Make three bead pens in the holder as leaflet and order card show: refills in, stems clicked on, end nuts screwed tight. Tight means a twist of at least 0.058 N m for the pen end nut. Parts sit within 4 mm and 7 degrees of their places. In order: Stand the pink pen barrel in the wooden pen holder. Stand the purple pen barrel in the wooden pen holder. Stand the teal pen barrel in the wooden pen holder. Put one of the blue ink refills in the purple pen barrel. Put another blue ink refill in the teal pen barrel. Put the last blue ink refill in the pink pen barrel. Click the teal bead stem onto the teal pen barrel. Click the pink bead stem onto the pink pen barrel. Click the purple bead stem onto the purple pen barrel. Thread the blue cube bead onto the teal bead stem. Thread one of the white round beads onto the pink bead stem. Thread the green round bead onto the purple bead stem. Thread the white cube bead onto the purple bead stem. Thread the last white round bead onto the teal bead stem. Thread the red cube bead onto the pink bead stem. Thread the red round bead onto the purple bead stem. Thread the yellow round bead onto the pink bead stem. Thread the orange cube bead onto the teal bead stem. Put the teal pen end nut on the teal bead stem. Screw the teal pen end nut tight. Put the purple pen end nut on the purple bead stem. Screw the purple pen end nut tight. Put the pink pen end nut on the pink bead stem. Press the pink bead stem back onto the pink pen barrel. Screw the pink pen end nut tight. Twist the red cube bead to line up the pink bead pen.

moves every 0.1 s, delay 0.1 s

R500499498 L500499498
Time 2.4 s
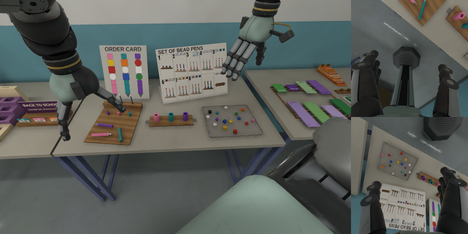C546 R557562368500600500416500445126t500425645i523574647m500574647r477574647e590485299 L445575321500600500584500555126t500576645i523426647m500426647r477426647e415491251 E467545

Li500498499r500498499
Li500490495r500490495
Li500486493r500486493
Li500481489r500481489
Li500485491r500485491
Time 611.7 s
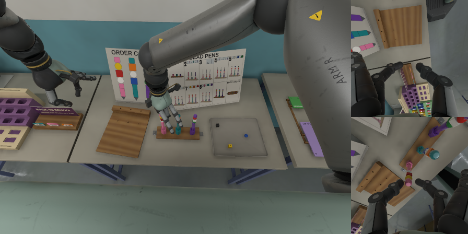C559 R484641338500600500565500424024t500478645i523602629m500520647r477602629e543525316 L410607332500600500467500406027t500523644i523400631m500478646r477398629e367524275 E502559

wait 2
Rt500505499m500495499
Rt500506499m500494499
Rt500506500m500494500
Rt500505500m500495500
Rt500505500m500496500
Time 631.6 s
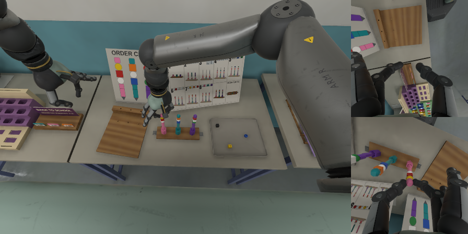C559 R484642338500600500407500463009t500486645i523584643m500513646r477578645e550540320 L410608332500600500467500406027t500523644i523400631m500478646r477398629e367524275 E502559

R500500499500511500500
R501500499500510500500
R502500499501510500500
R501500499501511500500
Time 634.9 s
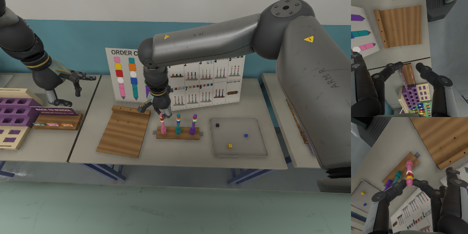C559 R483641338500600500425500567009t500486645i523583643m500513646r477578645e550540320 L410607332500600500467500406027t500523644i523400631m500478646r477398629e367524275 E502559

R502500499500510500500
R501500499500510499500
R501500499500510500500
R501500499500510500500
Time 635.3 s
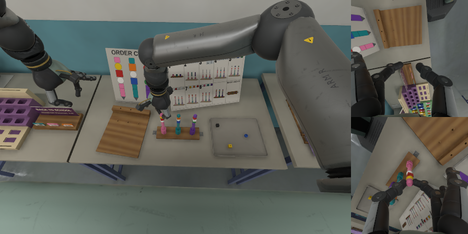C559 R483641338500600500435500576009t500486645i523583643m500513646r477578645e550541320 L410607332500600500467500406027t500523644i523400631m500478646r477398629e367524275 E502559

R502500499500511500500
R502500499500511500500
R502500499500510500500
R501500499500510499500
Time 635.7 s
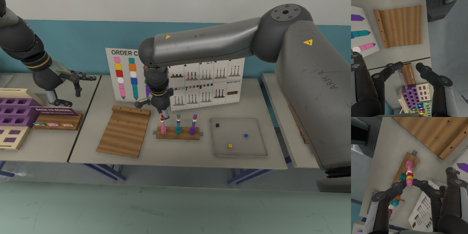C559 R483641338500600500450500587009t500486645i523583643m500513646r477578645e551542320 L410607332500600500467500406027t500523644i523400631m500478646r477398629e367524275 E502559

R501500499500511499500
R501500499500511500500
R502500499500510500500
R502500499500510500500
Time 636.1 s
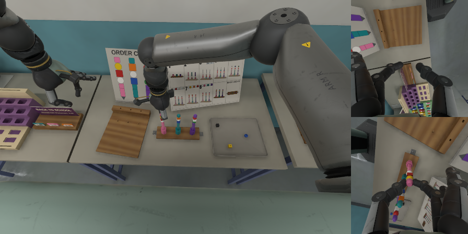C559 R483641338500600500464500593009t500486645i523583643m500513646r477578645e551544320 L410607332500600500467500406027t500523644i523400631m500478646r477398629e367524275 E502559

R501500499500509500500
R501500499500506500500
hold
hold
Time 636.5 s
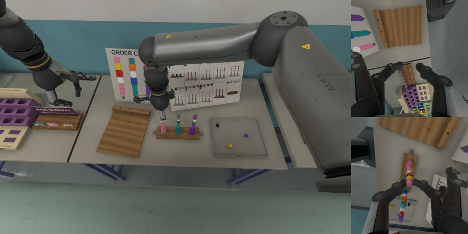C559 R483641338500600500476500597009t500486645i523583643m500513646r477578645e552545321 L410607332500600500467500406027t500523644i523400631m500478646r477398629e367524275 E502559

R501500499500491500500t500512495i500499500m500483492
R501499499500483501500t500509497m500486495
R501499498500481501500t500507497i500498501m500489496
R501499498500484500500t500506498i500497501m500491497r500501500e495492499
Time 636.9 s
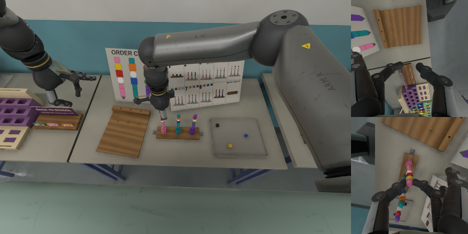C559 R483641339500600500465500594009t500486645i523582644m500513647r477578645e552544321 L410607332500600500467500406027t500523644i523400631m500478646r477398629e367524275 E502559

R501499499500490500500t500505498i500499500m500492497r500503499
Ri500503498m500493498r500505498
Rt500504499i500506497m500494498r500507497
Ri500507496r500507496
